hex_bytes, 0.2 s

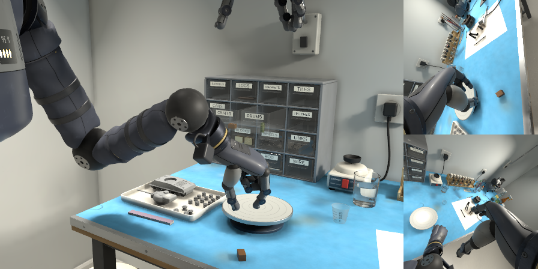R 88 -50 628, 0 100 0, 98 0 20, 96, tips 15 -12 123, 21 106 124, 4 106 125, -13 107 122, -28 104 102. L 88 278 662, 3 96 28, -100 5 -7, 13, tips 15 -27 125, 15 -66 125, 6 -44 74, -10 -40 66, -21 -40 59. Camera 376, 0 21 98, 100 -1 0

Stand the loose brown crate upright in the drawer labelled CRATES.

8008008008008008000008008008008008008008008008008008008008008008009388618DB7F581082BDCD800800800800800800800800800800800800800800800
